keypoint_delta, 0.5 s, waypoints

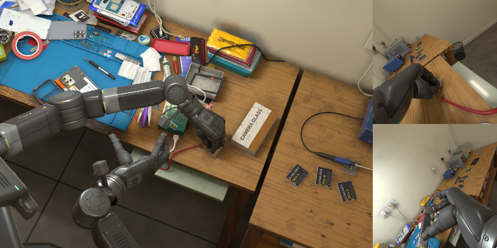R -49 1312 619, -7 33 94, 100 8 4, 96, tips 15 -12 123, 21 106 124, 4 106 125, -13 107 122, -28 104 102. L 153 1670 765, 14 97 -20, -86 22 47, 0, tips 14 -45 123, 21 -55 126, 4 -50 124, -12 -46 122, -28 -49 109. Camera 1685, 4 89 45, 100 -5 0

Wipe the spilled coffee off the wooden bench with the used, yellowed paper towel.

R501500499500500500500500499 L488502477499501499499501499t503486494i499513495m500503499r500499500l500500500
